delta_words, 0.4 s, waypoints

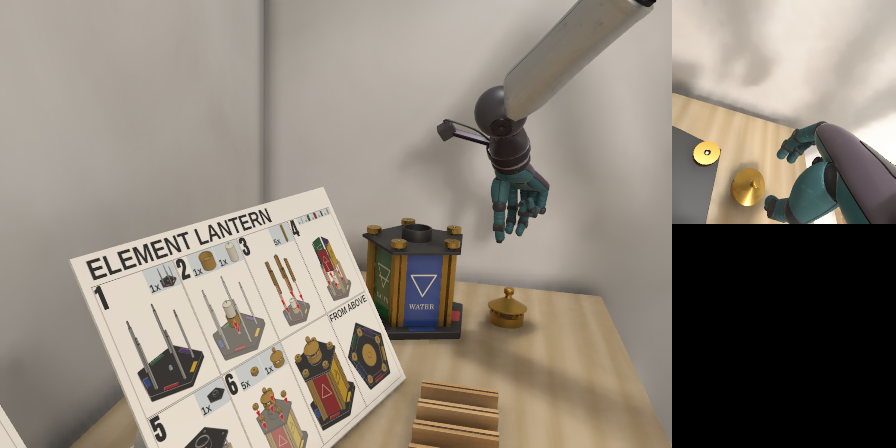R 300 285 1040, 0 100 0, 61 0 80, 47, tips 15 17 125, 23 78 126, 6 81 125, -10 40 66, -21 39 60. Base. Camera 1255, 1 26 97, 100 -3 0

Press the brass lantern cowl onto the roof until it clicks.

R right 17 down 65 away 6 ccw 6 close 13t501504500i500492500m501492500r500500500l500500500 B500500500
